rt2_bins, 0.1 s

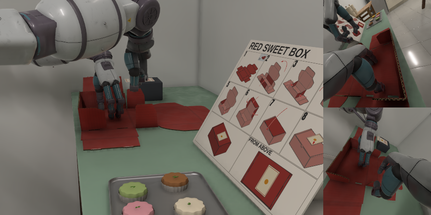R 794 44 116, 0 -1 -100, 32 95 -1, 16, tips 24 33 133, 26 84 135, 8 54 93. L 723 202 22, 0 0 -100, -29 96 0, 84, tips 22 -5 153, 30 -109 154, 6 -109 154. Base. Camera 616 -917 318, 25 94 -25, 97 -25 0

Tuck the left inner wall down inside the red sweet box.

0 135 128 126 128 128 140 221 128 128 128 128 128 128 128 128 128 128 128 128 128 128 128 77 128 128 128 128 128 128 128 128 128 128 128 128
